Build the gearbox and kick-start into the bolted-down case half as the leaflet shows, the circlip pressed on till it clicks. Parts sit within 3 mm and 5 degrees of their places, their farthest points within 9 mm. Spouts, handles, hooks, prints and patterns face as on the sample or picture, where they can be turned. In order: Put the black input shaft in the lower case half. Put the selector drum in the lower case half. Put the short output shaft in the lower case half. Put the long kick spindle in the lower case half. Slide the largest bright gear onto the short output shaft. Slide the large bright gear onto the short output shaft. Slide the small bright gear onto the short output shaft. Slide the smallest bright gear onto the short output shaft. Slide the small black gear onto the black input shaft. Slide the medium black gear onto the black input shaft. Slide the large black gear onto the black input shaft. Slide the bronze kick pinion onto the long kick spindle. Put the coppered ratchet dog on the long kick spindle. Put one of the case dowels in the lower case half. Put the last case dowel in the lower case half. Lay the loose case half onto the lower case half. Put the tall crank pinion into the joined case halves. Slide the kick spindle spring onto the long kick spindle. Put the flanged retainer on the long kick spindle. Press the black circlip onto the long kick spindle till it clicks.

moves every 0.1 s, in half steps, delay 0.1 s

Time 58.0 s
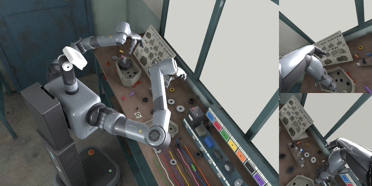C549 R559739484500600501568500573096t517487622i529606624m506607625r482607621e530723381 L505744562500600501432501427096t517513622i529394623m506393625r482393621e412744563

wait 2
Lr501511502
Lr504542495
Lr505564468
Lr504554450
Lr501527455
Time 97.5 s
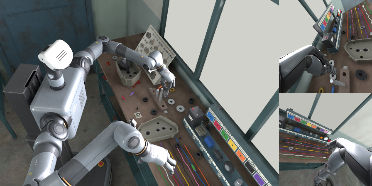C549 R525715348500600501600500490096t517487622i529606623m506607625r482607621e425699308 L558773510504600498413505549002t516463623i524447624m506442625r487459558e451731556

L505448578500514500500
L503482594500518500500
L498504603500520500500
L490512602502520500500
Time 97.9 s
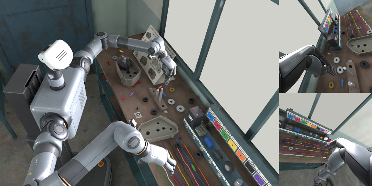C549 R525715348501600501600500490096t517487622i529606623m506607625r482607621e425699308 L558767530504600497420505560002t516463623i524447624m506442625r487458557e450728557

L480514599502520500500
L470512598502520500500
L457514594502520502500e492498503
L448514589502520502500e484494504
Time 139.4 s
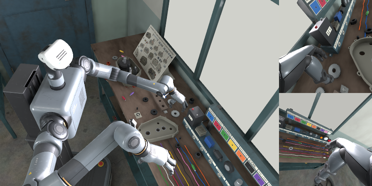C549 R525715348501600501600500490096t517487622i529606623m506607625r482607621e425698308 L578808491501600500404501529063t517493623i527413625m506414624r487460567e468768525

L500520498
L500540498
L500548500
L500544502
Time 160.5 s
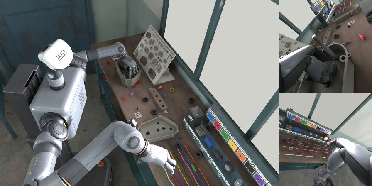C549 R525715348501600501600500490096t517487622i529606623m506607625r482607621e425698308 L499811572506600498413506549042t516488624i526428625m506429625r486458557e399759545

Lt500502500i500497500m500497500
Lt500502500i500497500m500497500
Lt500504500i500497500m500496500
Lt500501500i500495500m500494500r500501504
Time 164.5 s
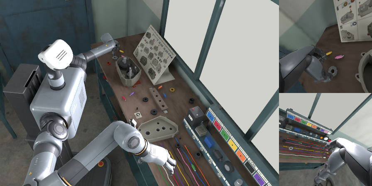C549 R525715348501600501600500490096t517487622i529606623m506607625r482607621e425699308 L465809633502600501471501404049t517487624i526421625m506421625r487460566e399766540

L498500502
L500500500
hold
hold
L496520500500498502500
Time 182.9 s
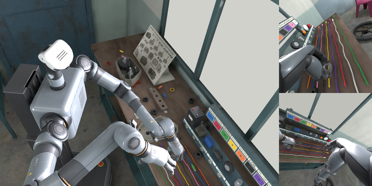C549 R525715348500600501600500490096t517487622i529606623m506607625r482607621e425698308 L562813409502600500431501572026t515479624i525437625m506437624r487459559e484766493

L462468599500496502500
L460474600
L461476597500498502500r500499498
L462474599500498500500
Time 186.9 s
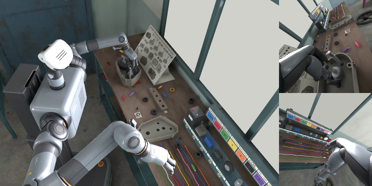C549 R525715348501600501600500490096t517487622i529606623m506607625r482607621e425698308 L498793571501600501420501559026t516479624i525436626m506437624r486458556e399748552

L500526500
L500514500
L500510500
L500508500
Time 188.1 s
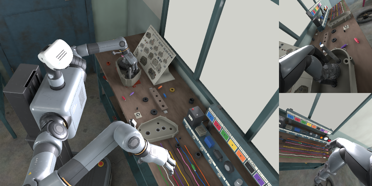C549 R525715348501600501600500490096t517487622i529606623m506607625r482607621e425698308 L498802572501600501419501559026t516479624i525436626m506437624r486458556e400751551

L500518498
L500512498
L500506500
hold
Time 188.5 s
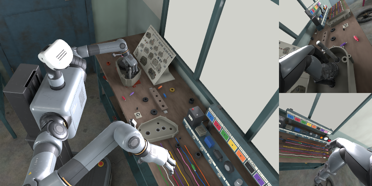C549 R525715348501600501600500490096t517487622i529606623m506607625r482607621e425698308 L498805571502600501420501559026t516479624i525436626m506437625r486458556e400752550

hold
Lt501492499i500506499m500503499
Lt500501500i500501500m500501500
Li500499500m500499500
Lt500501500i500498500m500498500
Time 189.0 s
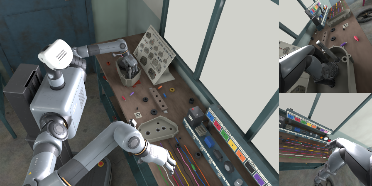C549 R525715348501600501600500490096t517487622i529606623m506607625r482607621e425698308 L498805571502600501420501559028t516481624i525436626m506436625r486458556e400752550

Lt500501500i500497500m500497500
Lt500502500i500497500m500497500
Lt501504500i501491499m500493500r500501504
Lt501501500i501493499r500502506
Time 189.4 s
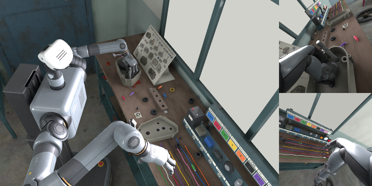C549 R525715348501600501600500490096t517487622i529606623m506607625r482607621e425698308 L498805571501600501420501559033t516482624i525433626m506433625r486458556e400752550

Lt501498500i500496499r500503507
Lt500496500r500501506
L500496500i500499500m500498500r500500505
L500478500i500499500e499486506
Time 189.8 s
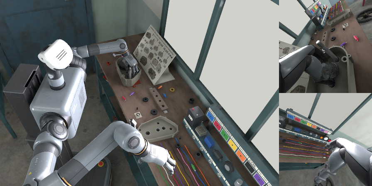C549 R525715348501600501600500490096t517487622i529606623m506607625r482607621e425698308 L498805571501600501420501559037t517481624i526427625m506427625r487460564e400752550

L502452498
L505424491
L508406483
L518406464500496500500
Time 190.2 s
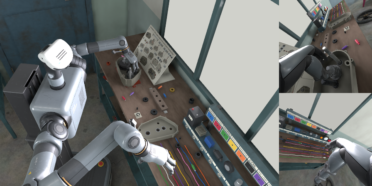C549 R525715348500600500600500490096t517487622i529606623m506607625r482607621e425698308 L499793570502600501419501559037t517480624i526426625m506426625r487460566e399747552

L530418446500494502500
L539446427498492502500e512480513
L548474412498490500500e515488510
L549502407500490500500e521492510
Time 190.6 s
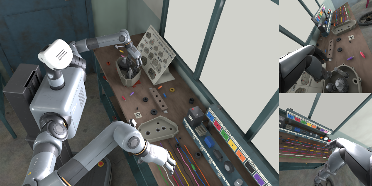C549 R524715348500600500600500490096t517487622i529606623m506607625r482607621e425699308 L506778557501600501416500555037t517480624i526426625m506426625r487460566e402743554

L551518407500490498500e527490511
L551524405498490498500e536490512
L549524407498492498500e542494511
L549526407500492498500e552498510
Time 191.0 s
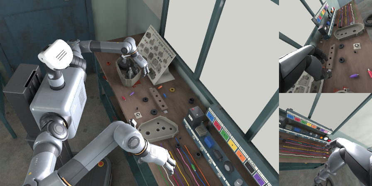C549 R524715348501600500600499490096t517487622i529606623m506607625r482607621e425698308 L517781536500600500413500548037t517480624i526426625m506426625r487460566e410741557

L551526405500490498500e561498509
L551526407500490498500e567496508
L551526407500490498500e575508501
L551526407500490498500
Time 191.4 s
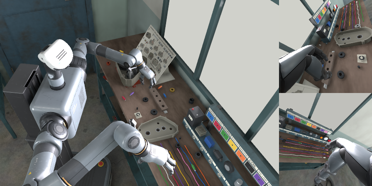C549 R524715348501600500600499490096t517487622i529606623m506607625r482607621e425699308 L528787515501600501409500542037t517480624i526426625m506426625r487460566e425740559

L551526407498490498500
L551526407498490500500
L551524407500490500500
L551526407500490498500
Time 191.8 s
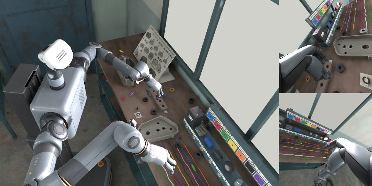C549 R525715348501600500600499490096t517487622i529606623m506607625r482607621e425698308 L540792495500600500406500535037t517480624i526426625m506426625r487460566e444751552

L551526405500490498500
L551524403500490498500
L551524403500492498500
L549526405500492498500
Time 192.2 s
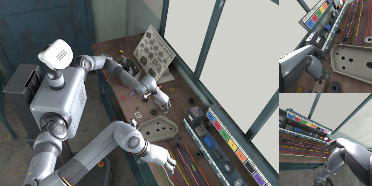C549 R525715348501600500600499490096t517487622i529606623m506607625r482607621e425698308 L551798473501600500404501527037t517480624i526426625m506426625r487460566e461763537

L549526409500490500500
L549526407500490500500
L549524407500490498500
L549524409500490498500
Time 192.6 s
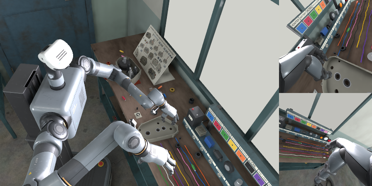C549 R525715348501600500600500490096t517487622i529606623m506607625r482607621e425698308 L562803453500600500402500520037t517480624i526426625m506426625r487460566e474768518

L548524412500490498500
L539522425500492498500
L531518444500494498500
L522512465
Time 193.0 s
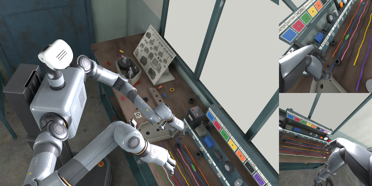C549 R525715348500600500600500490096t517487622i529606623m506607625r482607621e425698308 L571808435501600501401501513037t517480624i526426625m506426625r487460566e482767500

L512506480500498500500
L505502491
hold
L500502500
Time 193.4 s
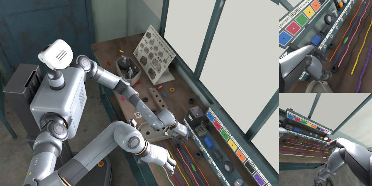C549 R525715348501600500600500490096t517487622i529606623m506607625r482607621e425698308 L574809431501600501401501512037t517480624i526426625m506426625r487460566e483766496

hold
hold
hold
L504518498
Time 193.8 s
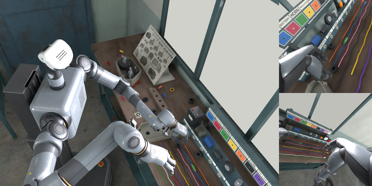C549 R525715348500600501600500490096t517487622i529606623m506607625r482607621e425698308 L574809430501600501401501512037t517480624i526426625m506426625r487460566e483766496

L509536493498500498500
L507544491
L503542496
L502536500
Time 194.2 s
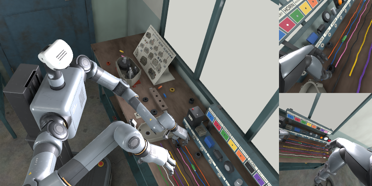C549 R525715348500600501600500490096t517487622i529606623m506607625r482607621e425698308 L576818429502600500401502512037t517480624i526426625m506426625r487460566e483768493

L500528500e500500496
L500518500
L500512500500498500500
hold
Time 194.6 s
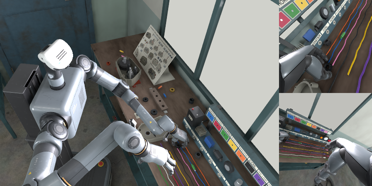C549 R525715348501600501600500490096t517487622i529606623m506607625r482607621e425698308 L576822429502600500401502512037t516480624i526426625m506426625r487460566e482768492

L498504500
Lt501501500
Lt501501499
Lt501496500i500503500m500503500
Lt501494500i500505500m500506500
Lt501495500i500505500
Lt501494500i499505500m500506500
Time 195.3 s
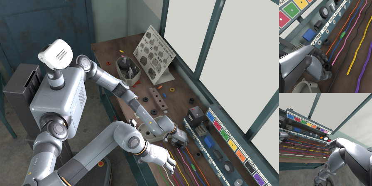C549 R524715348501600501600499490096t517487622i529606623m506607625r482607621e425698308 L576822429502600500401502511031t516478624i526429625m506430625r487460566e482768492

Lt500494500i499505500m500506500
Li499505500m500506500
Lt501499500i499506500m500501500
L502506502t501495499i500502500m500502499
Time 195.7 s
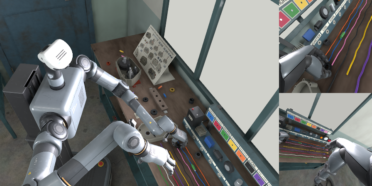C549 R524715348501600501600499490096t517487622i529606623m506607625r482607621e425698308 L576822429501600500401502511025t516476624i525434625m506435625r487460566e482768492

Lt501489498i500503499m500504498r500500498
Lt502483496i500505498m500506497r500500497
L500508502
Lt502483496i499507498m500507498r500500497
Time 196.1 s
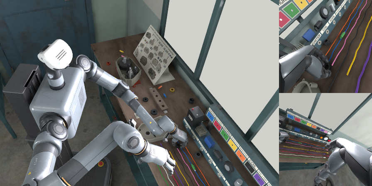C549 R524715348501600501600499490096t517487622i529606623m506607625r482607621e425698308 L576822429501600500401502511023t516475624i525435625m506435625r487460564e482768492

Lt502484496r500500497
L500506502500500500500
Lr500500497
L500502504
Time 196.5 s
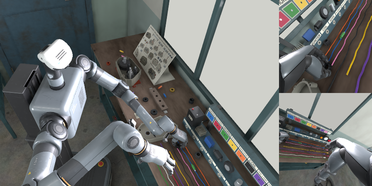C549 R524715348501600501600499490096t517487622i529606623m506607625r482607621e425698308 L576822429501600500401501512023t516474624i525435625m506436625r487460561e482768492

L501484506
L501458512500498500500r500499498
L498434532500496500500
L495426561500492500500
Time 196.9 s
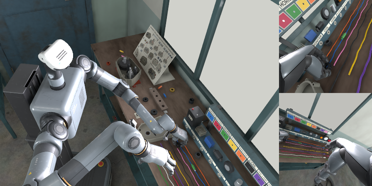C549 R525715348500600501600500490096t517487622i529606623m506607625r482607621e425698308 L576816431501600499401501511022t516474624i525435625m506435625r487459559e483767496

L494430581500488500500i499508498m500508497r500499498
L491438590500488500500
L489442592500488500500e484492566
L487442594500486502500e482488567
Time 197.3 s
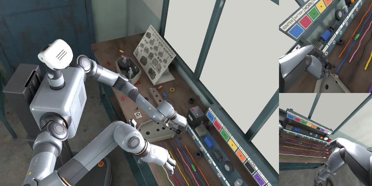C549 R525715348500600501600500490096t517487622i529606623m506607625r482607621e425698308 L574802449502600499400502502022t516474624i525435625m506436625r487458557e479766511

L483450595500486502500e477490561
L480460599502486500500e469492560
L476474602502486502500e463494559
L474484604500484502500e457494560
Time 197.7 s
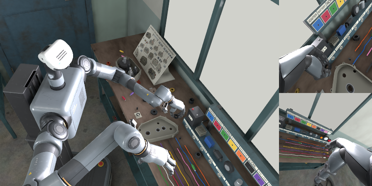C549 R525715348500600501600500490096t517487622i529606623m506607625r482607621e425698308 L570792470502600500400502491022t516474624i525435625m506436625r487458556e472764524

L470490604500484500500
L466490605500486500500
L462490601500486502500
L462490599500484502500
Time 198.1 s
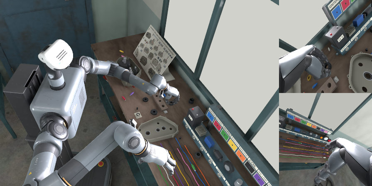C549 R525715348500600501600500490096t517487622i529606623m506607625r482607621e425699308 L563790493502600499402502480022t516474624i525435625m506436625r487458556e460763537

L457490598502484500500
L453492596502486500500
L451492595500486500500
L449490593500484502500
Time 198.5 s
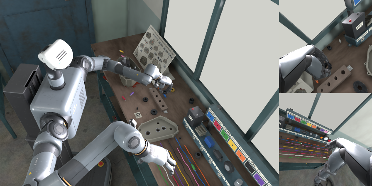C549 R525715348500600501600500490096t517487622i529606623m506607625r482607621e425699308 L553788515502600500405502469022t516474624i525435625m506436625r487458556e446760546

L445490591500484502500e431478532
L442490590500484500500
L438490588502484500500
L436490584502486502500
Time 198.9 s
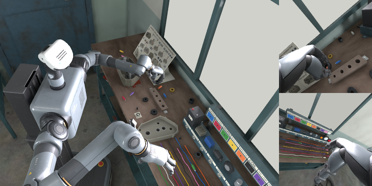C549 R525715348500600501600500490096t517487622i529606623m506607625r482607621e425699308 L541786535502600500409502458022t516474624i525435625m506436625r487458556e429757552

L432490585500486502500
L431492583500484500500
L427492579500484500500
L427490575502484502500
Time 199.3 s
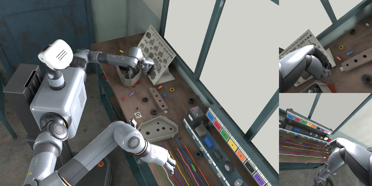C549 R525715348500600501600500490096t517487622i529606623m506607625r482607621e425699308 L525784554502600500415502448022t516474624i525435625m506436625r487458556e413756551

L425492576502484502500
L424494572500486502500
L424500568500486502500e437496479
L427506561500486500500e443496477
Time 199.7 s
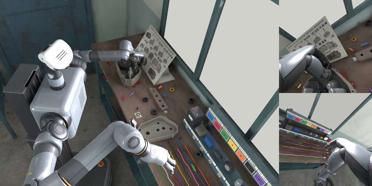C549 R525715348500600501600500490096t517487622i529606623m506607625r482607621e425699308 L508782570501600500421501438022t516474624i525435625m506436625r487458556e398756547

L438508550500488500500
L452506536500492502500
L469504524502494502500
L484504514
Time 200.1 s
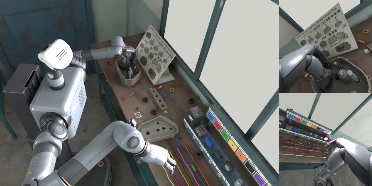C549 R524715348501600501600500490096t517487622i529606623m506607625r482607621e425698308 L496784580501600500426501432022t516474624i525435625m506436625r487458556e390756543

L493502505
hold
hold
L500500500
hold
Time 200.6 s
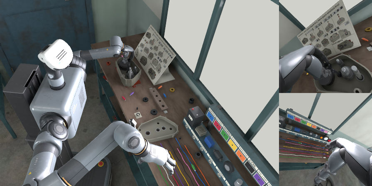C549 R525715348500600501600500490096t517487622i529606623m506607625r482607621e425698308 L494784582501600501427501432022t516474624i525435625m506436625r487458556e389756542

hold
L498524498
L494546499
L494538501
L498520500
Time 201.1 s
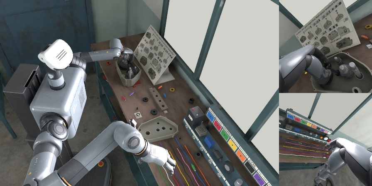C549 R525715348500600501600500490096t517487622i529606623m506607625r482607621e425698308 L493791581501600501427501432022t516474624i525435625m506436625r487458556e388758540

L500510500
L500508500
L500504500
hold
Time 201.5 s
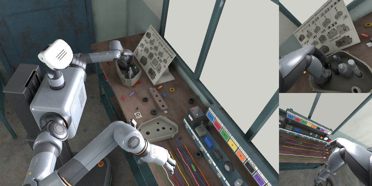C549 R525715348501600501600500490096t517487622i529606623m506607625r482607621e425698308 L493793582501600501427501432022t516474624i525435625m506436625r487458556e388759540

L500500500
hold
L500502500
L500516500
L500534500
L500550500
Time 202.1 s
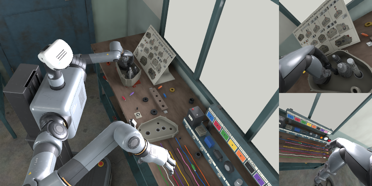C549 R525715348501600501600500490096t517487622i529606623m506607625r482607621e425698308 L493797582501600501427501432022t516474624i525435625m506436625r487458556e388760539

L500558500e499512490
L500554500
L498542498
L500528498
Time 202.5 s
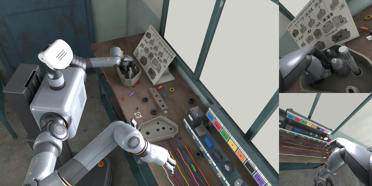C549 R525715348500600500600500490096t517487622i529606623m506607625r482607621e425698308 L494808581501600501427501432022t516474624i525435625m506436625r487458556e388763537

L500518500
L500510500
hold
hold
